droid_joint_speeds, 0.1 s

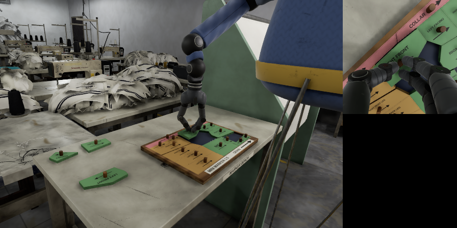R joints 86 43 -126 121 -59 -22 -60, 532 -241 57, 1 -2 -100, -73 -68 1, 1, tips 0 -13 176, 15 13 178, -15 8 177. Torso joints 902. Base. Camera 47 505 427, 59 -73 -33, -76 -64 5

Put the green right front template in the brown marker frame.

[-0.03, -0.01, 0.00, -0.03, 0.02, -0.02, -0.02, 1.00, 0.000, 0.000, 0.000, 0.000, 0.000, 0.000, 0.000, 0.000, 0.000, 0.000, 0.000, 0.000, 0.00]
